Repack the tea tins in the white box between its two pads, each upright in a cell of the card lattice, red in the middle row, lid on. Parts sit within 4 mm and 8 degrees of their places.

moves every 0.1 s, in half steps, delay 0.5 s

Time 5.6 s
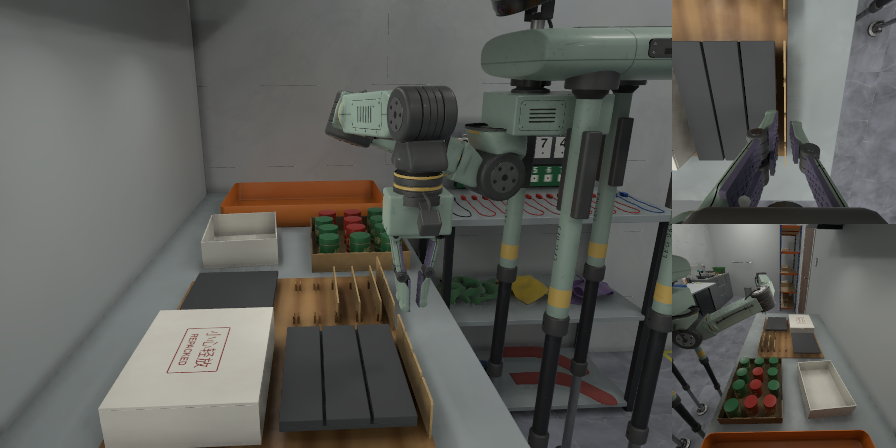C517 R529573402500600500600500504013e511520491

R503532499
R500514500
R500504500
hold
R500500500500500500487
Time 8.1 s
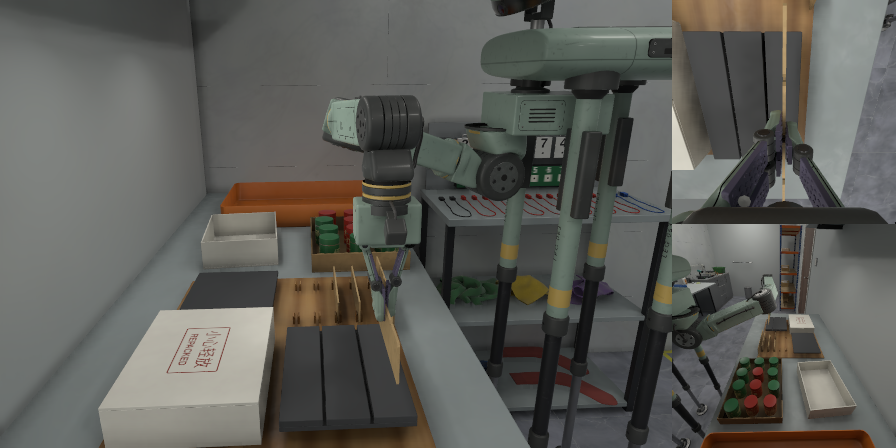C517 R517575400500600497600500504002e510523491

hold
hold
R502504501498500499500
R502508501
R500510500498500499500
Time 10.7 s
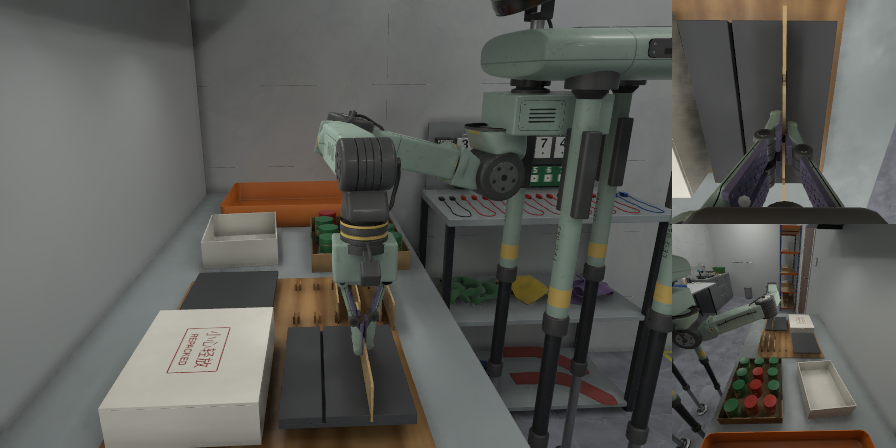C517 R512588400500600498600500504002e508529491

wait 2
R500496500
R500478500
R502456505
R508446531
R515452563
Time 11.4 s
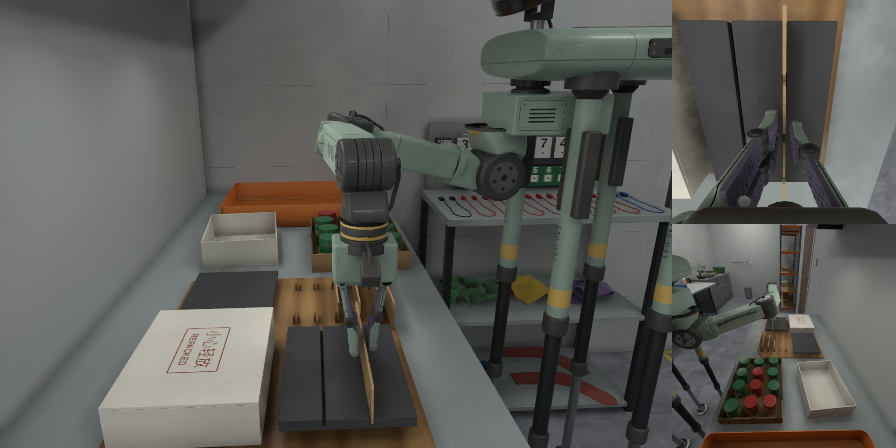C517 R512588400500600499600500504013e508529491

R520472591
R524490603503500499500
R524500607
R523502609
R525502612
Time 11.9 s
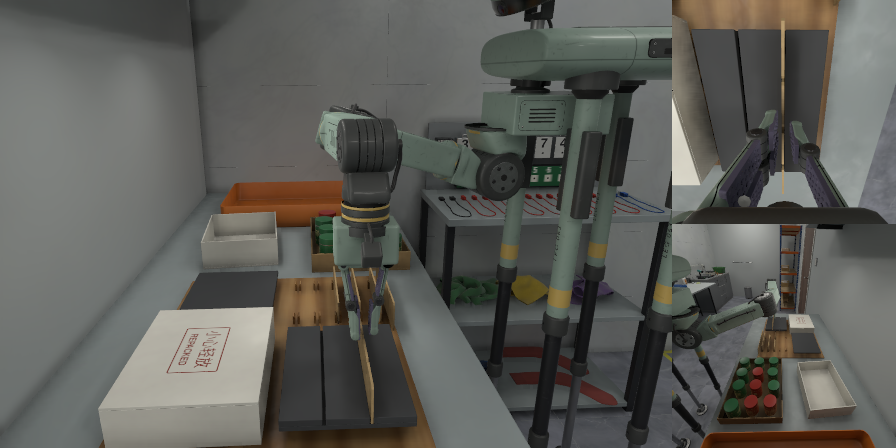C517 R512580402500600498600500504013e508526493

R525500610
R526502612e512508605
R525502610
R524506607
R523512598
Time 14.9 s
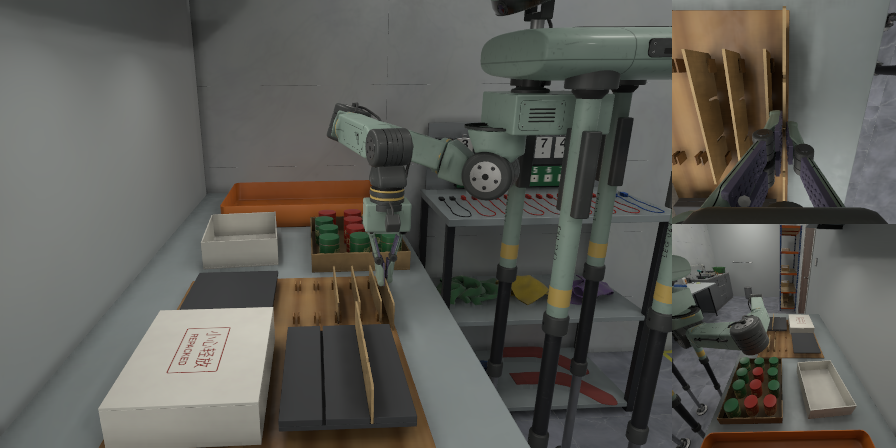C517 R526591465499600500600501504003e511529554

hold
hold
R500480500
R500456500
R500424500
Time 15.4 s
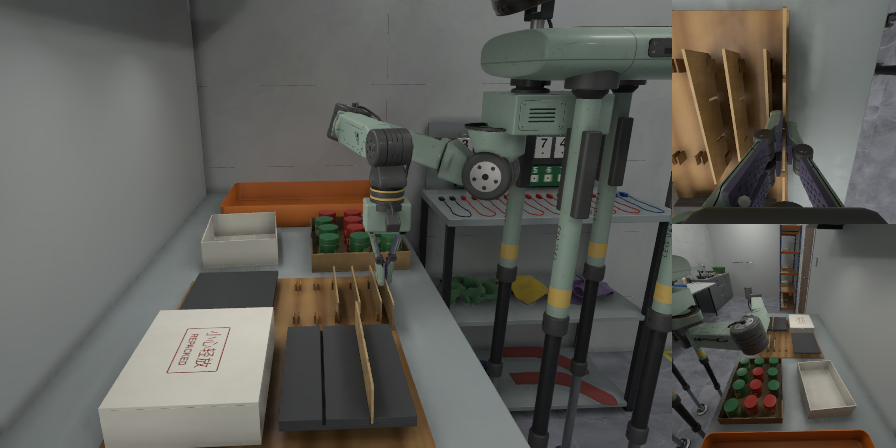C517 R526591465499600500600501504002e511529554

R498406495
R488414470
R477438442499500497500
R465470421
R458488406497500501500
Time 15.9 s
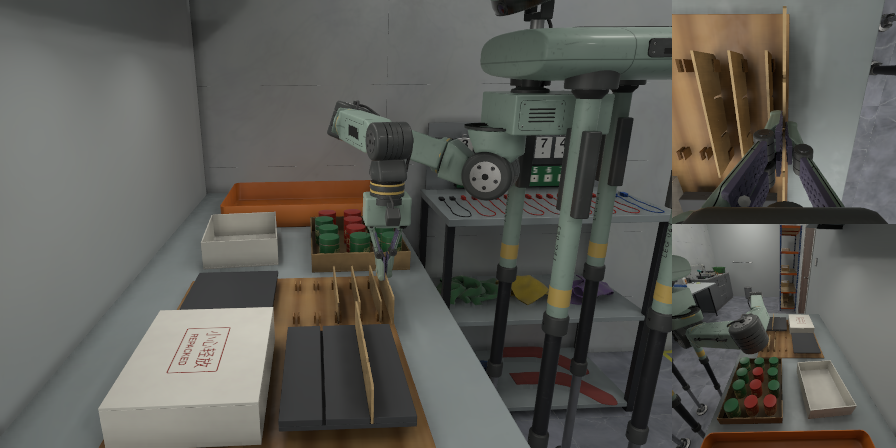C517 R526587465499600500600501504002e512527555

R457498399
R457500399495500502500
R456502400
R456502400496502500500
R457500399
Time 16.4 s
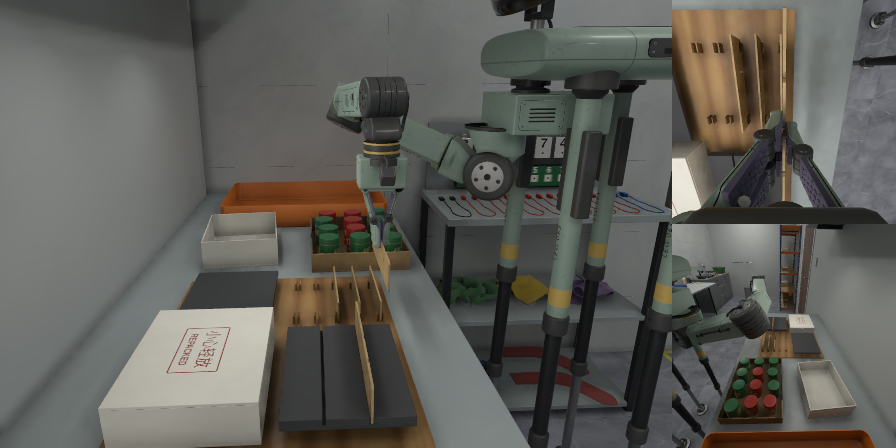C517 R523569458501600500600500504002e511519545

R457500399495500502500
R455502398495500502500
R455506402
R463524416497502503500
R471544434
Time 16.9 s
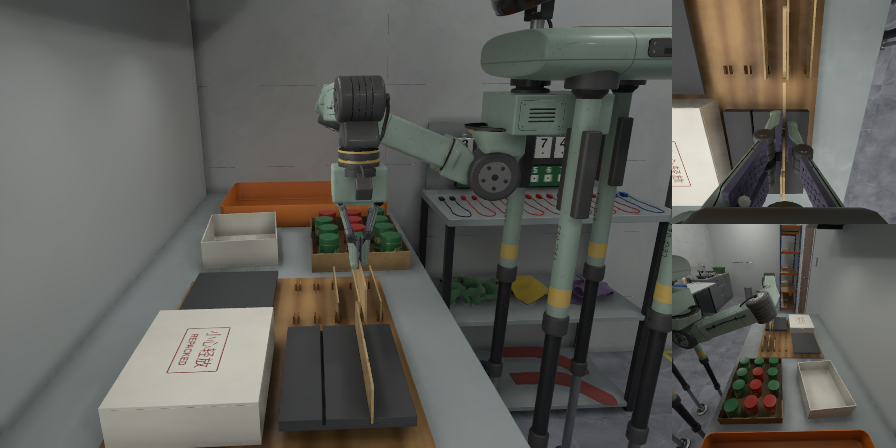C517 R510569429501600498600499504002e507519520

R482554463497500503500
R492548486
R498530499
hold
hold
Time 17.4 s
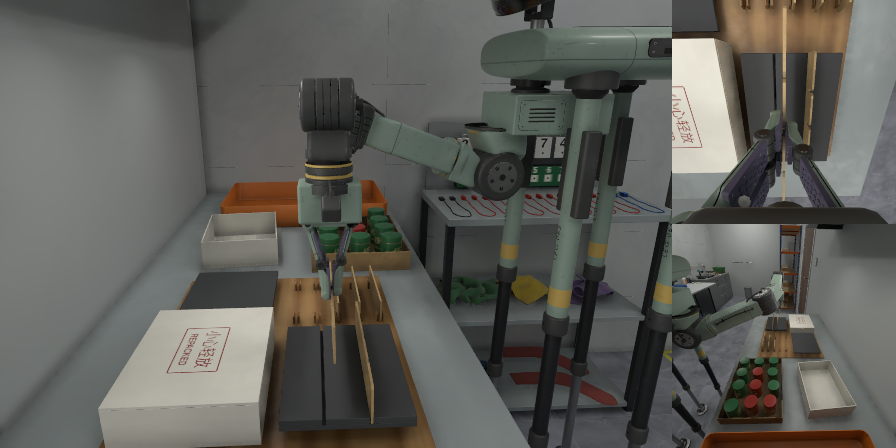C517 R500571404501600496600499503002e509523496

hold
R500502500
R501506498500498500500
R503510499
R502510501500498500500
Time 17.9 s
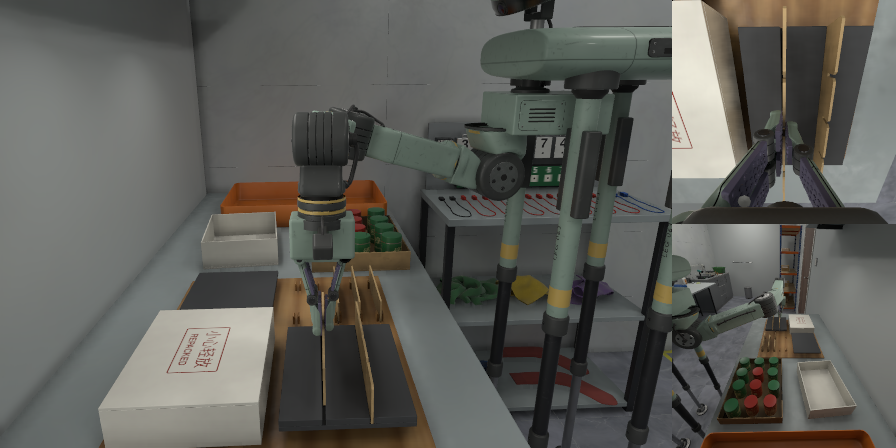C517 R498580400500600495600500503002e508527492

R500508500
R498506499
R498506499
R496502499
R496502499498498499500
hold
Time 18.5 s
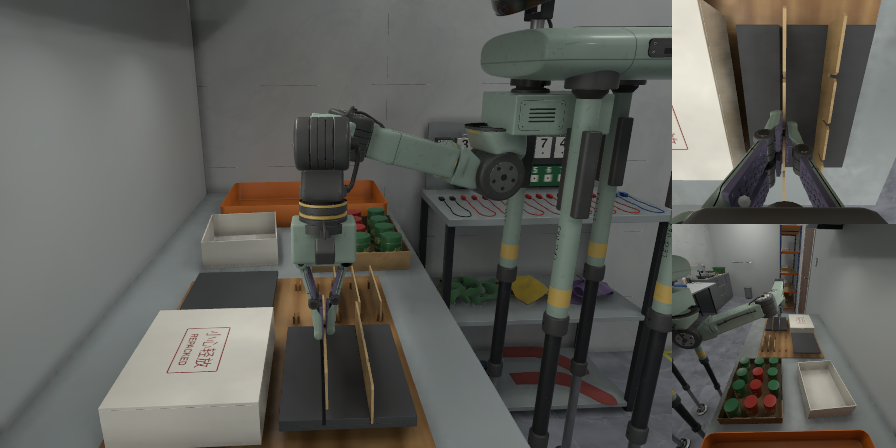C517 R498581399500600495600500504002e508528492

R498502499500500500500
R500502500
R501506498504500500500
R503508499504500500500
R503508499504500500500
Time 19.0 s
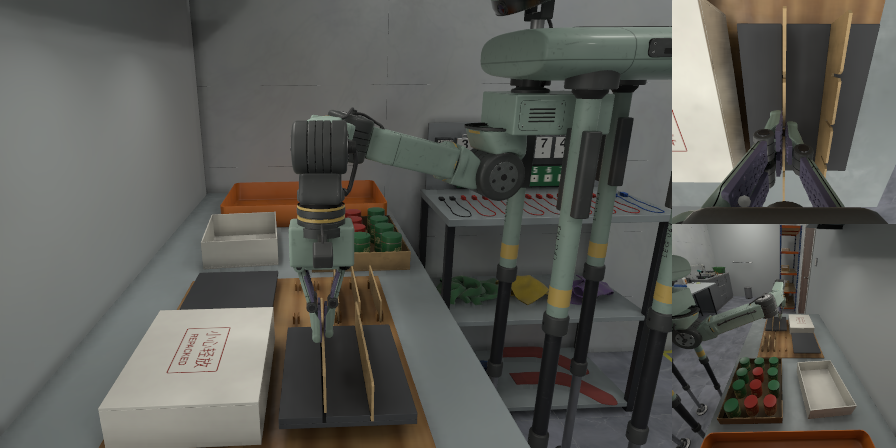C517 R497582399500600495600500505002e508529492

R501508498504500501500
R501508498504500501500
R501508498
R501506498503500499500
hold
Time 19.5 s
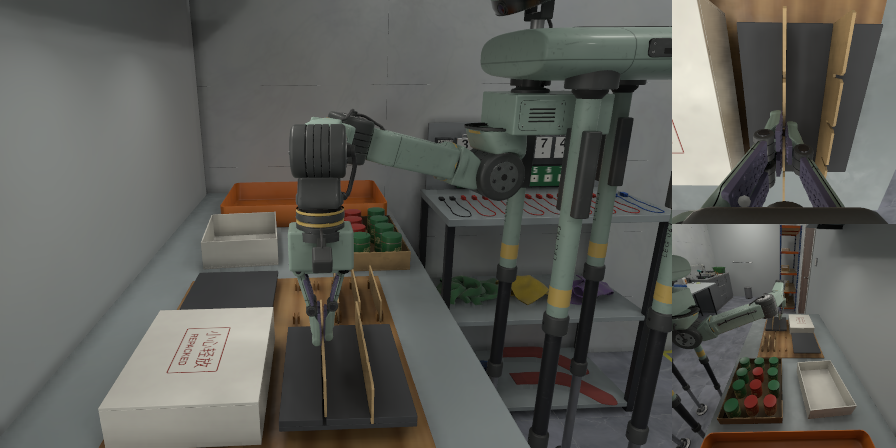C517 R497584399501600497600500505002e508529491

R500502500500500500500
hold
hold
hold
R500500500500500500510
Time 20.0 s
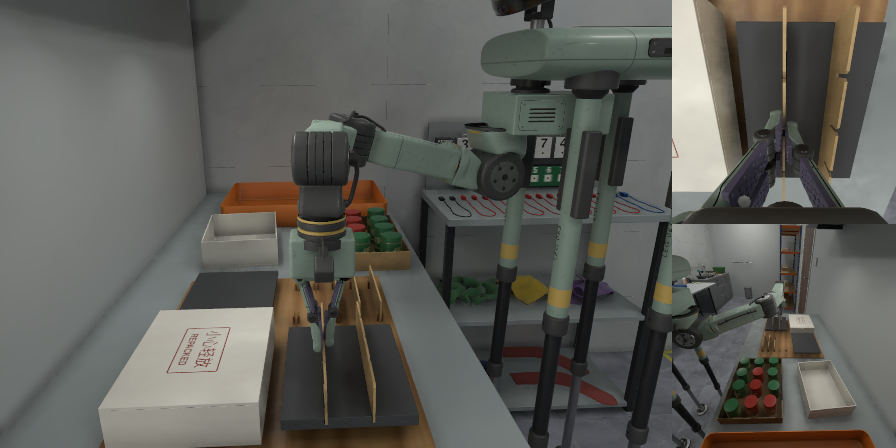C517 R498585399500600500600500505002e509530488

R500500500500500500507
hold
hold
R500492500
R500478500
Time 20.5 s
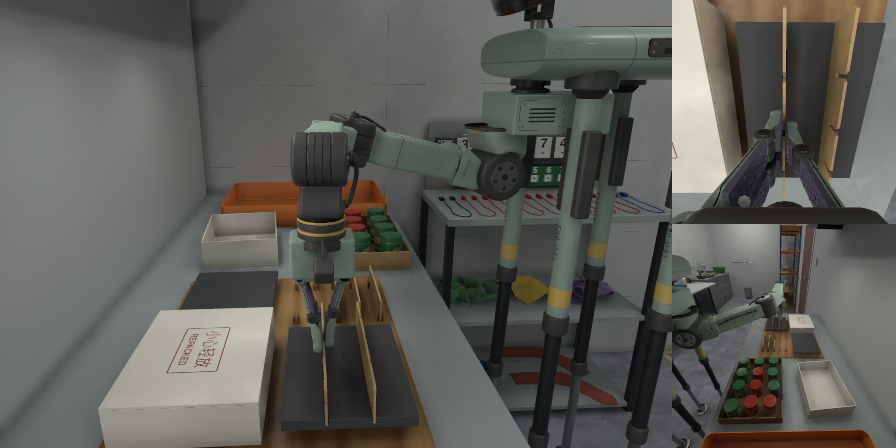C517 R498586399500600500600500505002e509530488

R501464515
R504456546
R506464577
R508482599
R509496608e483496609
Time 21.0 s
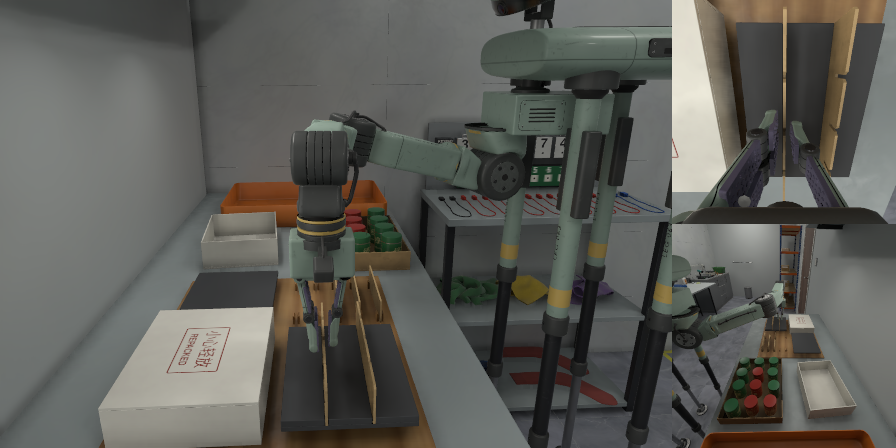C517 R498584399500600500600500505013e509530488

R509500614
R509502612
R511502615
R511500613
R509500614
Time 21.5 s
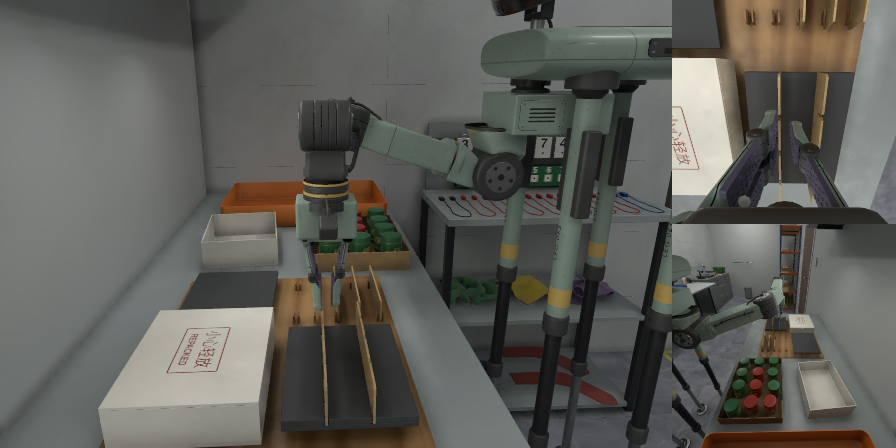C517 R499577416499600499600501505013e507524503

R509508608
R508518603
R509530580
R504540540
R502538511503500499500
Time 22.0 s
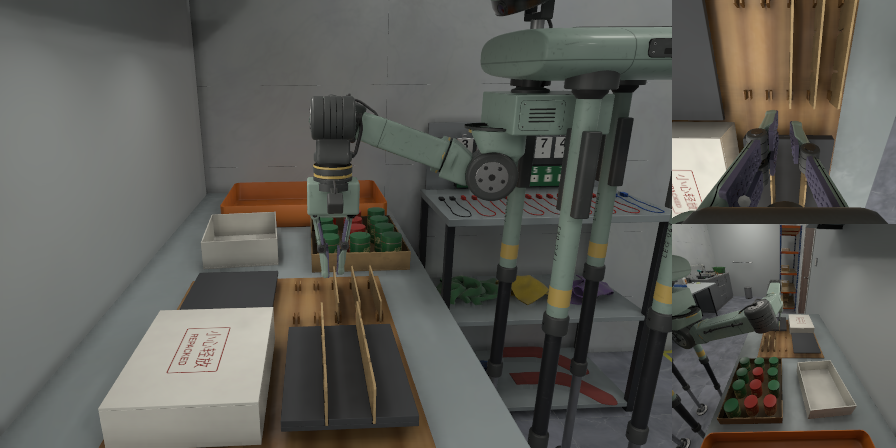C517 R501576445499600499600501505013e507523533

R499522502
hold
hold
hold
R498518499
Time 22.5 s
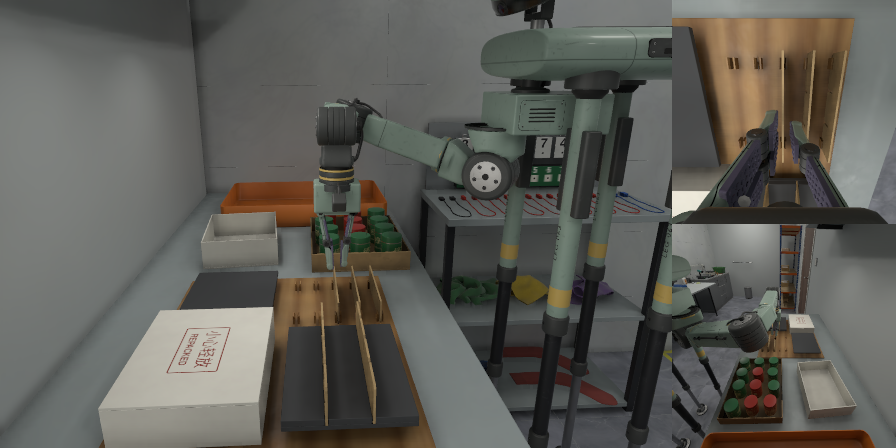C517 R503583464500600499600500505013e512527554

R498536499
R498554499
R498560499
R500554500
R500538500
R500518500
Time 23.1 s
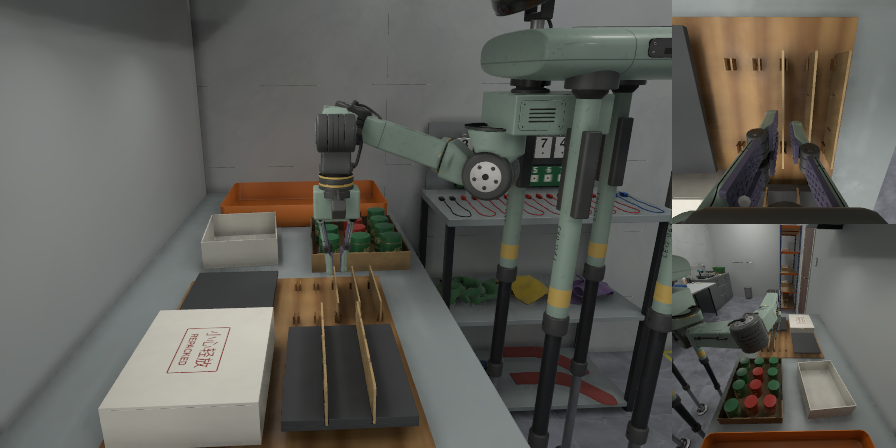C517 R503586464500600500600500505013e511528554

R500506500
hold
R500500500500500500487
hold
hold
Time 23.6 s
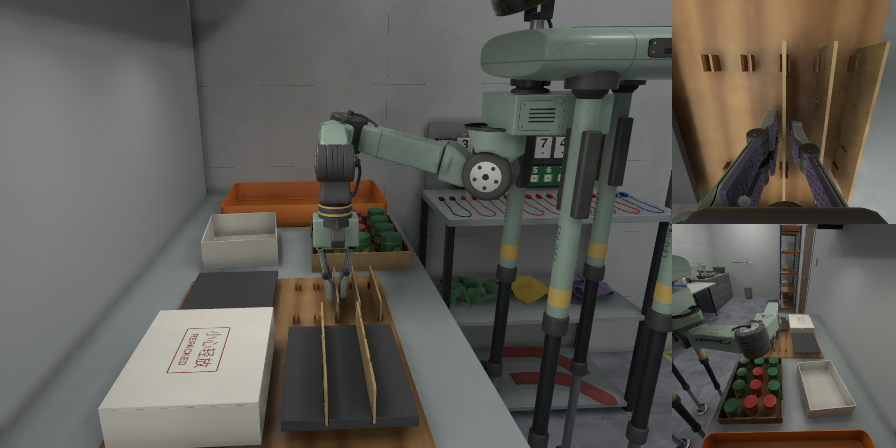C517 R502598464500600500600500505013e510534554

hold
hold
hold
hold
hold
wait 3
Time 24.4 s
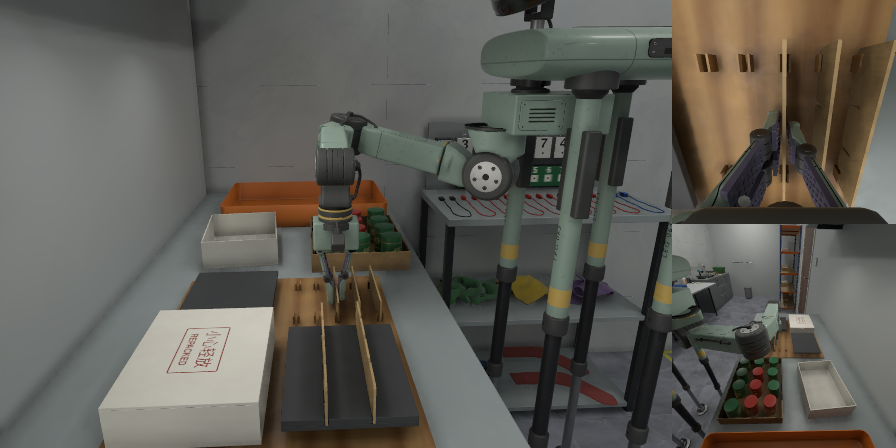C517 R502600464500600500600500505004e510535554

hold
R500478500
R500454500
R500422500
R501402496501502498500
R501406479501512498500
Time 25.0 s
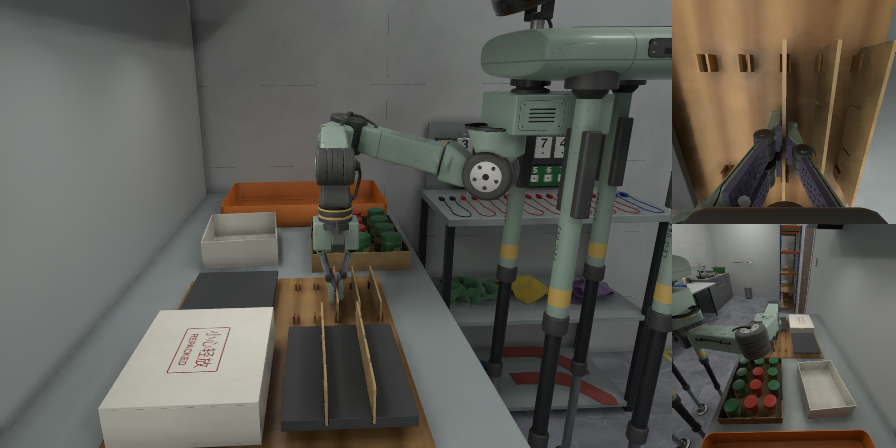C517 R502600464500600500600500505002e510535554

R502426460500524500500
R502462443500532500500
R501486434500536500500
R502498432500538500500
R502500432499538502500e481508435
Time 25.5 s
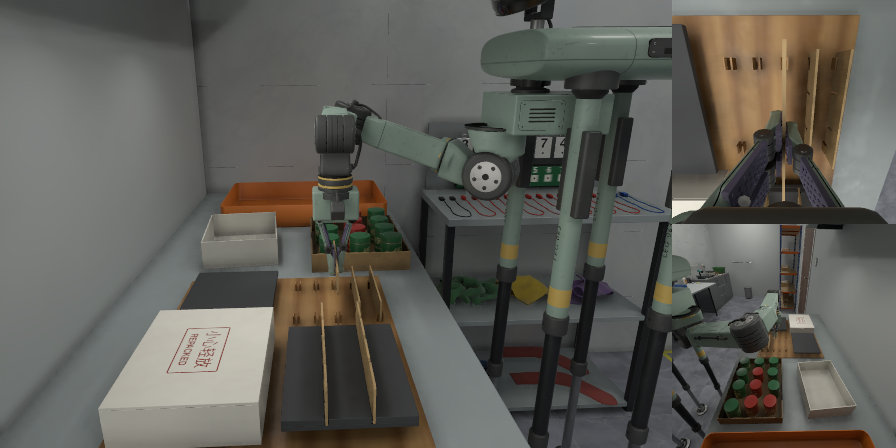C517 R502582463500600500600500503002e511528554

R504500433499538502500e478524434
R502502432500538500500e483516436
R502500432500538500500
R504500433499538502500
R504500433499538502500
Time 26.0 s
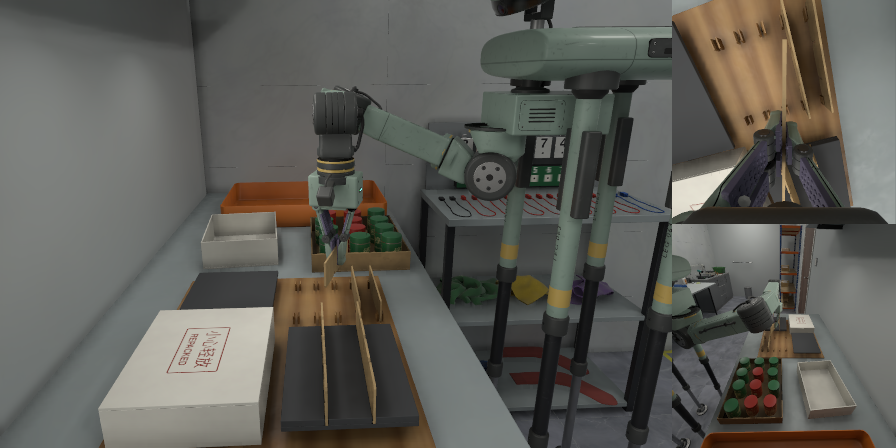C517 R503575448501600501596500473002e510519539

R502500432499538502500
R502500432497538501500
R504500433497538501500
R503500435499538502500
R502500430499538502500
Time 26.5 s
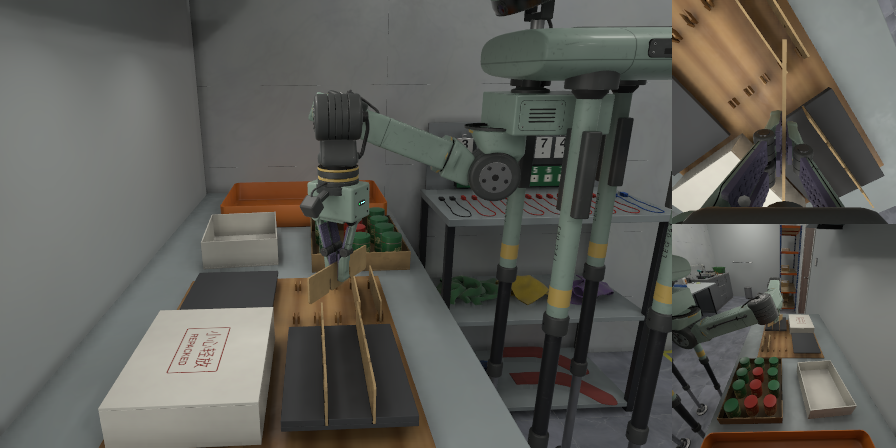C517 R504575430501600501581500441002e506521521

R502500432499536502500
R502500432497538501500
R504498433497538501500
R504500433500538500500
R502500432500538500500
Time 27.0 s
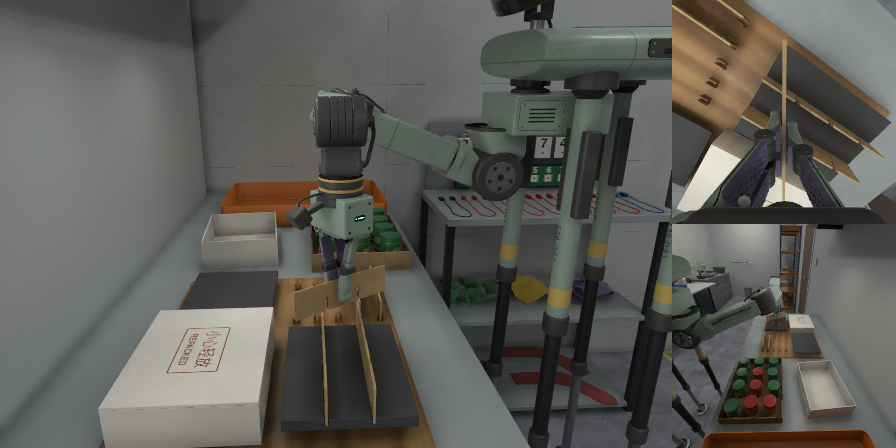C517 R504575414501600501558500419002e508519504

R501504434499538502500
R502514448499530502500
R503522463499522502500
R501518481
hold
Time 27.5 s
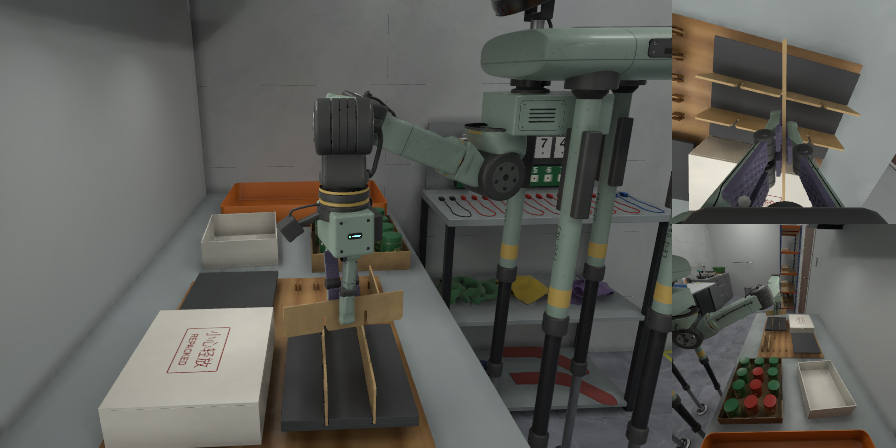C517 R505575395501600501524501403002e513520486

hold
hold
R498504499
R496510499
R498518499497500501500
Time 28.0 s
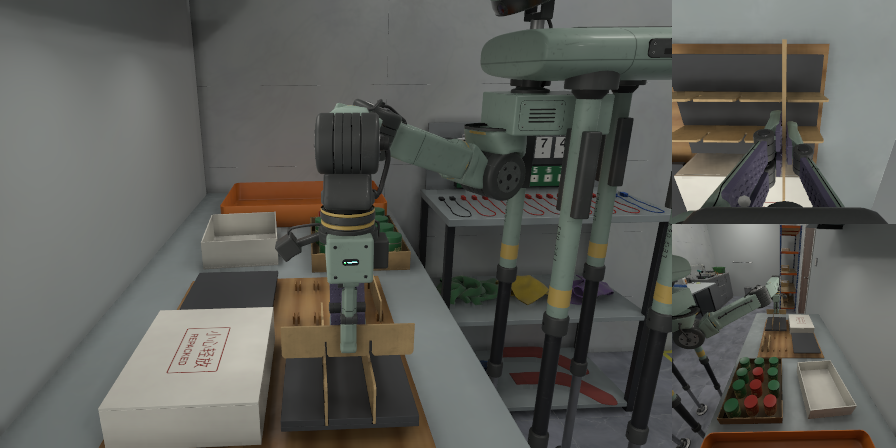C517 R506579384500600501504501400002e518523473

R500522500
R499522502500500500500
R500522500
R500520500
R500516500
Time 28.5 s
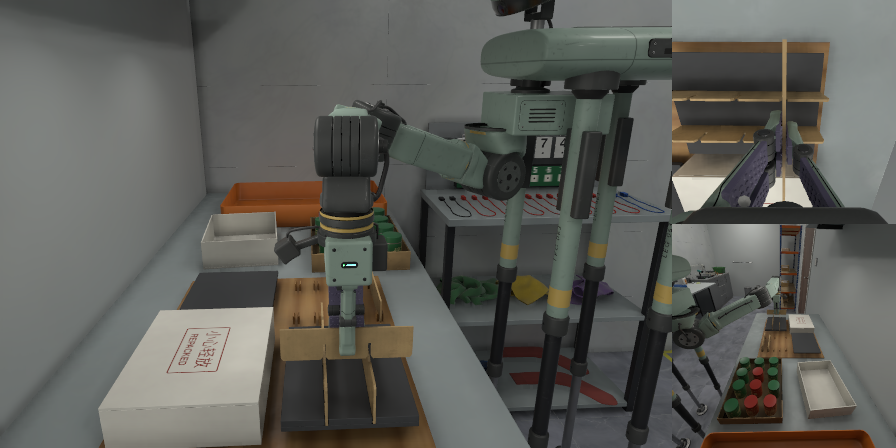C517 R505580384500600500505500400002e518524473

R498514499
R500516500
R500520500
R500522500
R500518500
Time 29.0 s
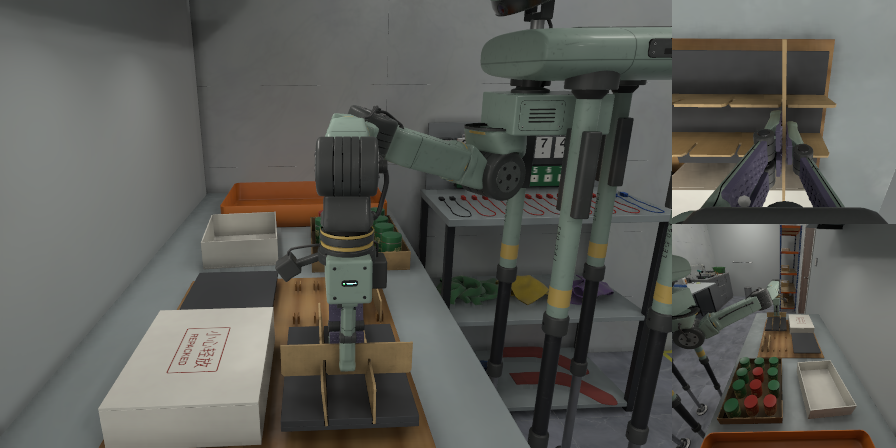C517 R505586384500600500505500400002e517526474

R500512500
R500506500
hold
hold
hold
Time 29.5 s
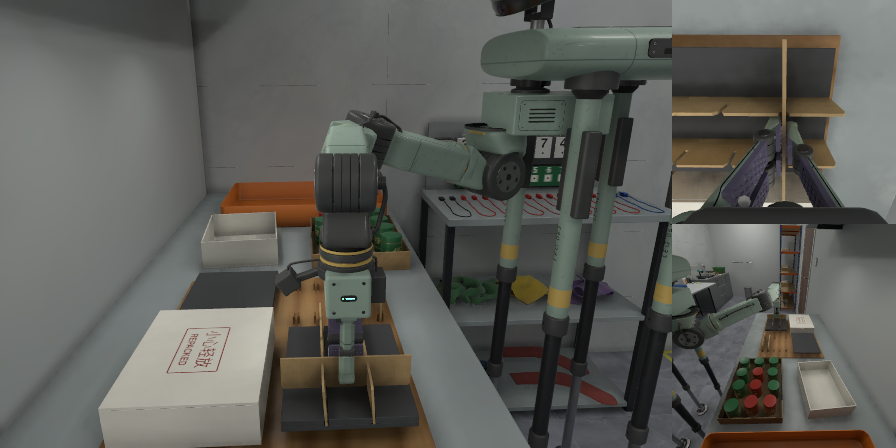C517 R505590384500600500505500400002e516528474

R500500500500500500510
R500500500500500500507
hold
hold
R500494500
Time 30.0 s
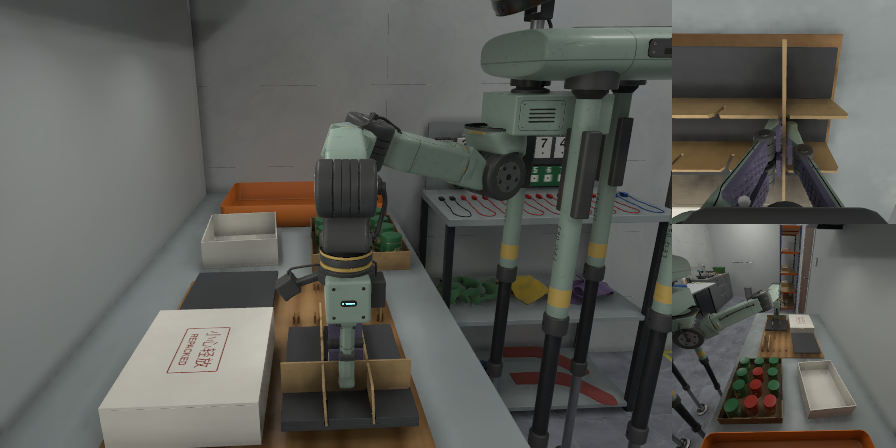C517 R505592384500600500505500400002e516529474

R500484500
R500468500
R502448501
R502440511500494500500
R503444531500484500500
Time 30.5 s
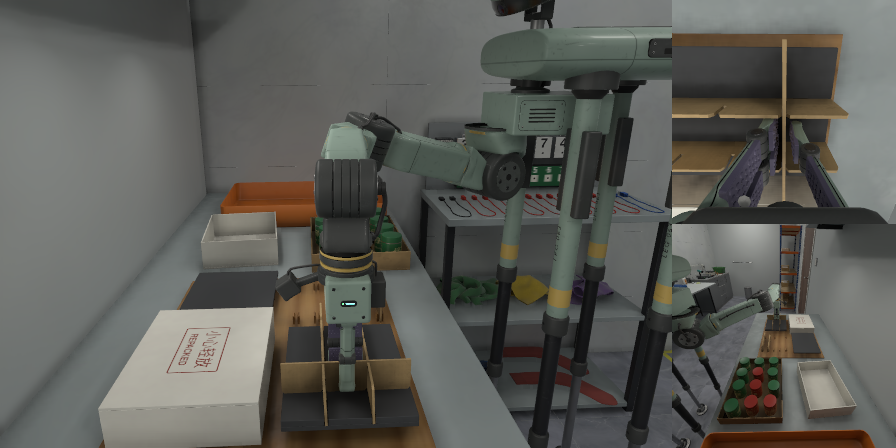C517 R505592384500600500505500400013e516529474

R503462548500474500500
R503482561500466500500
R504498563500464500500
R506502564503464499500
R506500564503462499500
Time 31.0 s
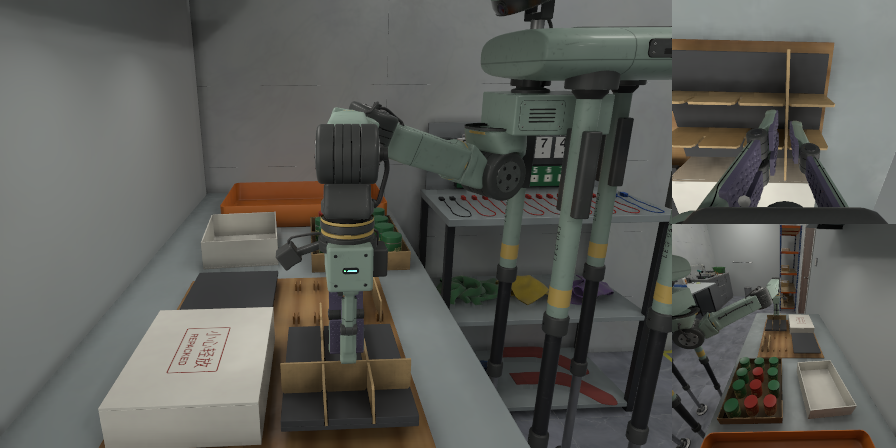C517 R506580386500600500508500400013e517524475

R505500566501462498500e474516563
R505500566501464498500e474528565
R505502566501464498500e480522561
R506502564502462501500e486512561
R506502564502464501500e490506560
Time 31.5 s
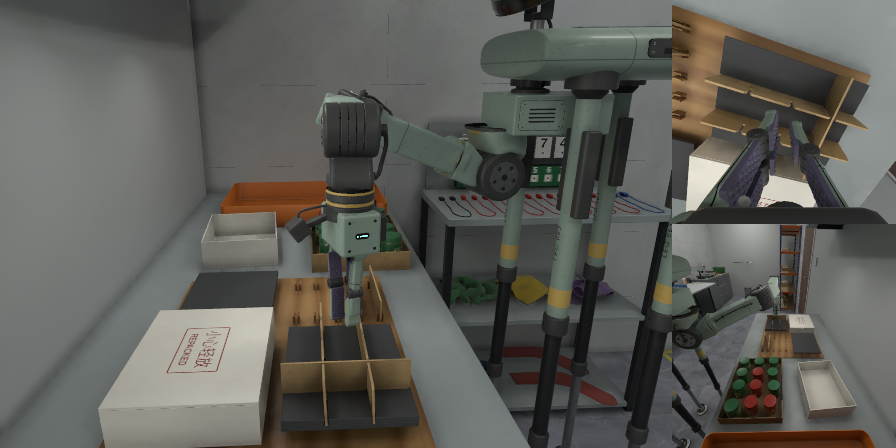C517 R507577402500600500537500407013e512519491

R506500564503464499500
R506500564501464498500
R505500566501464498500
R504502563501464498500
R504502563503464499500
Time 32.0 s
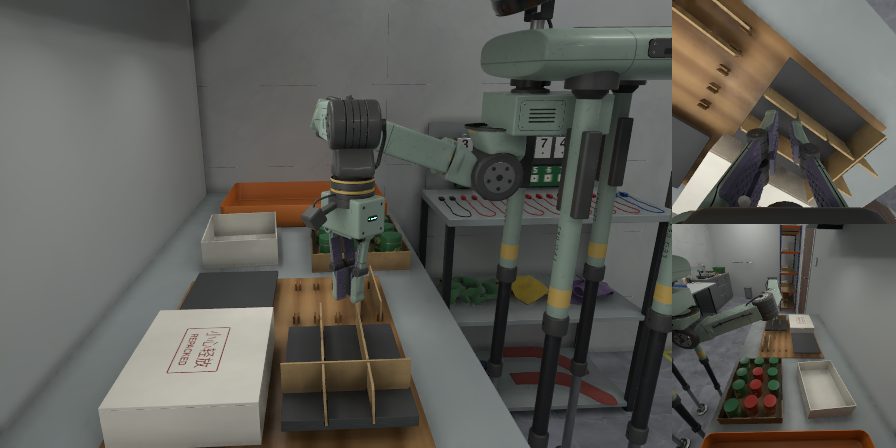C517 R508577417499600499564500423013e506523508

R506500564503464499500
R506500564503464499500e509500561
R506500564501462498500e512500564
R506500564500464500500
R505500566500464500500
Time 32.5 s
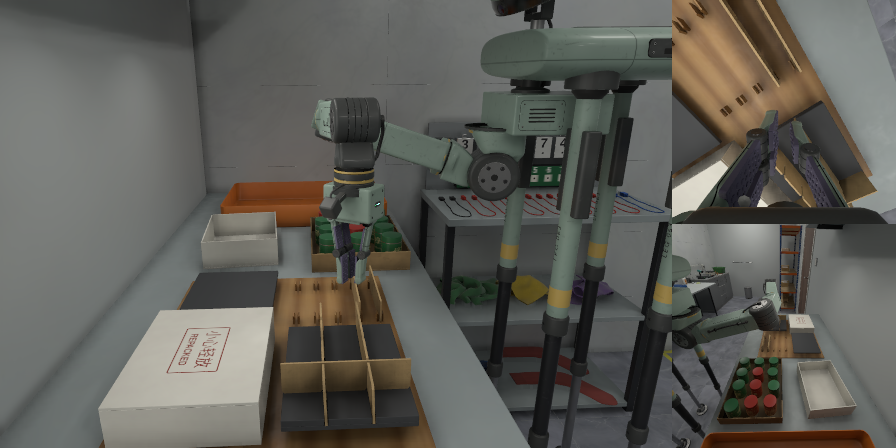C517 R510577436500600499587500451013e505525525

R506508564503464499500
R505520562503466499500
R505532544501474498500
R502540524501486498500
R500534506
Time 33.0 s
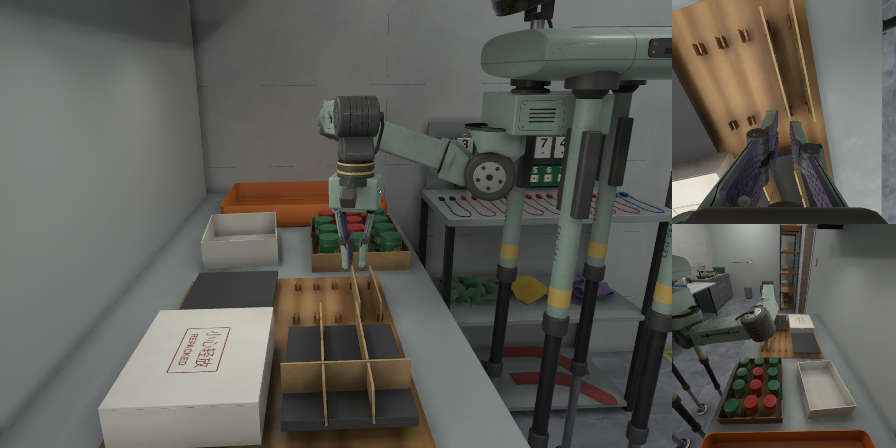C517 R511577451500600499598500479013e507526541

R500516500
hold
hold
R500518500
R499538502
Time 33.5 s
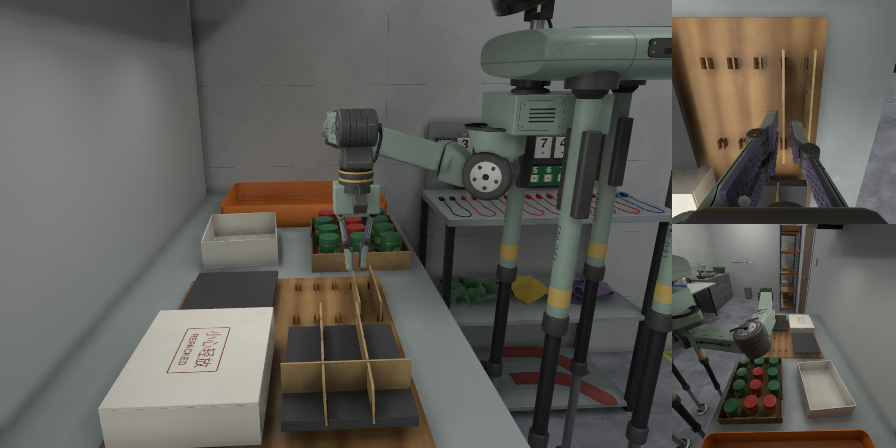C517 R512583464500600499600500504013e510533554

R499554502499500502500
R500560500
R500552500
R500538500
R500520500
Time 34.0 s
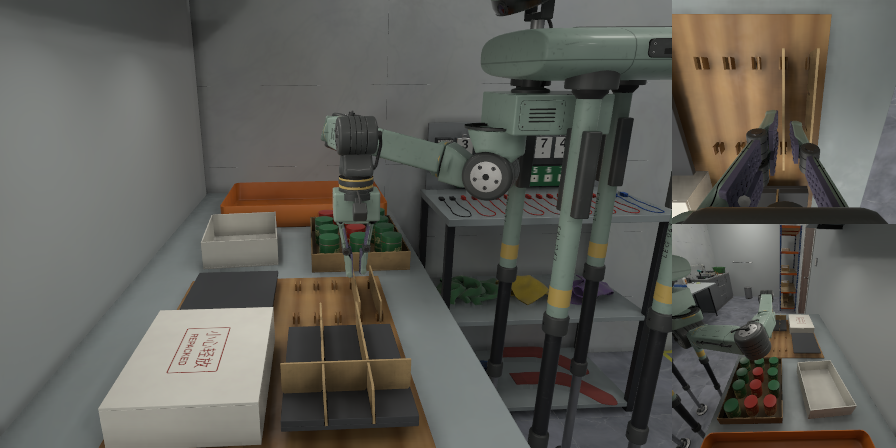C517 R512587464501600500600499504013e510535554

hold
hold
R500498500500500500487
hold
R500500500
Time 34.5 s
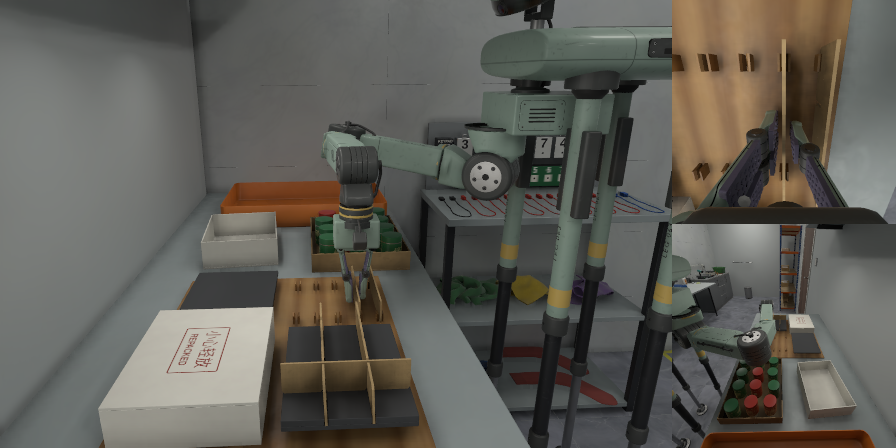C517 R512600464500600500600500504013e509541555

hold
hold
hold
hold
hold
R500480500
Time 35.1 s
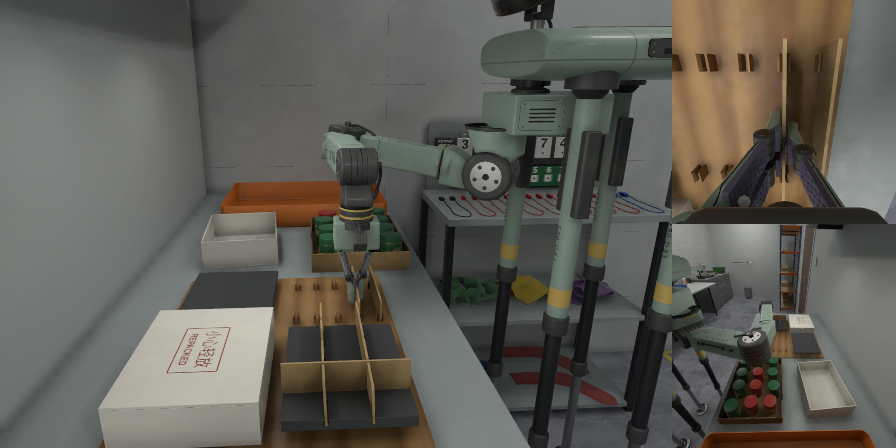C517 R512600464500600500600500504003e509541555

R500454500
R500422500e504468495
R501402498
R499410487501488498500
R496432475503476499500
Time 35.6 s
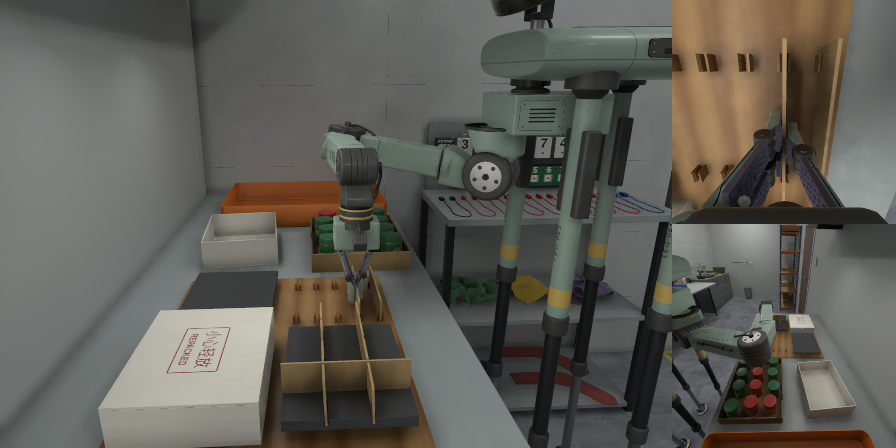C517 R512600464500600500600500504002e509541555

R494462464503468499500
R493484457500464500500
R493496457500462500500
R493500457500462500500e491490462
R493500457497462501500e496478464
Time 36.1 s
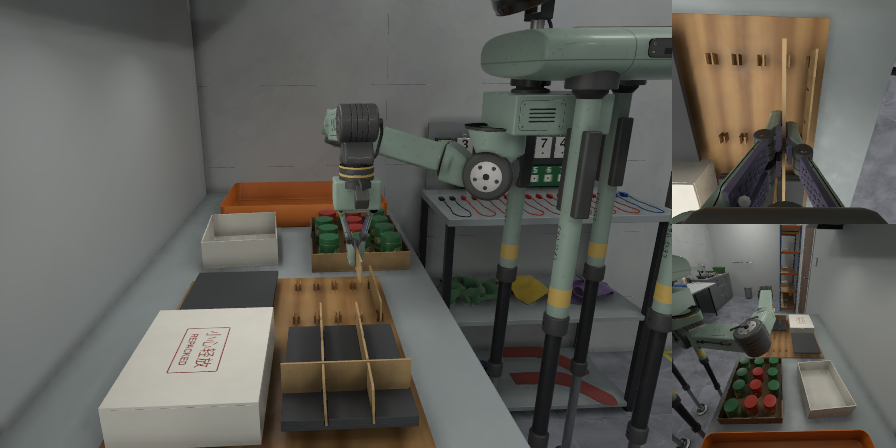C517 R512579463500600499600500510002e510533553

R495500457497462501500e495486462
R493500457500462500500
R493500457500464500500
R493500457500462500500
R494500459499462502500
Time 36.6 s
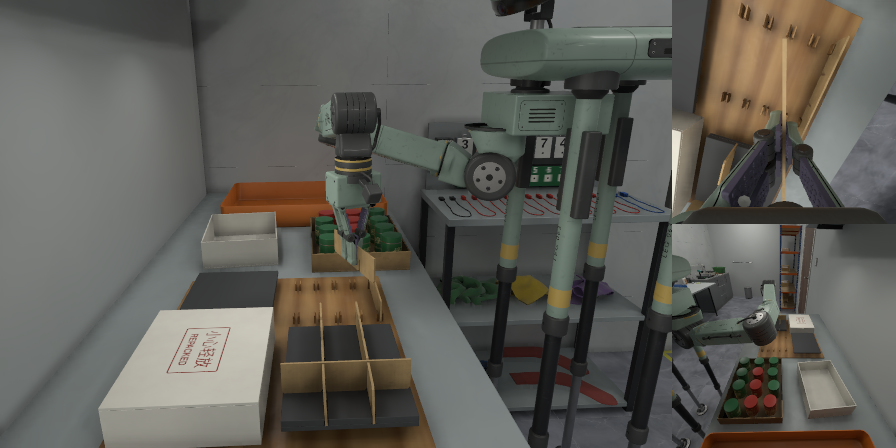C517 R510575452500600501591499541002e506530541

R494500459500462500500
R493500457498462499500
R493500455498462499500
R495500457499462502500
R494500459499462502500
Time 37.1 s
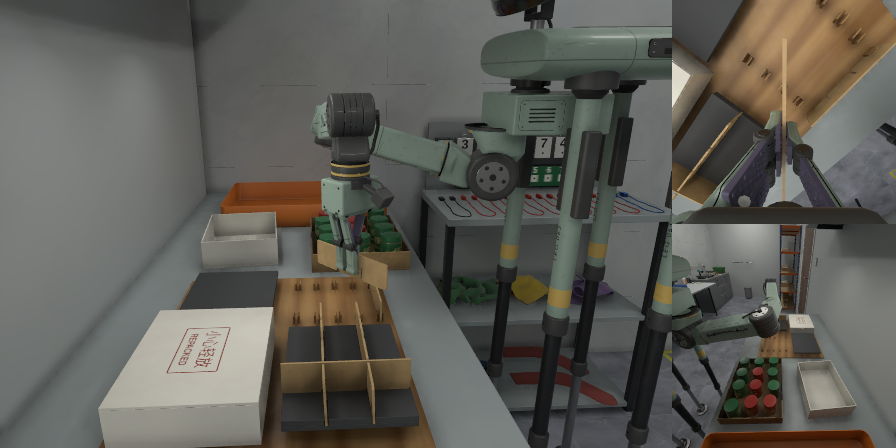C517 R508575441500600500574500567002e504529530

R494500459500462500500
R493500457500462500500
R493500457500462500500e505492459
R493502457500462500500e510478463
R494504459497464501500
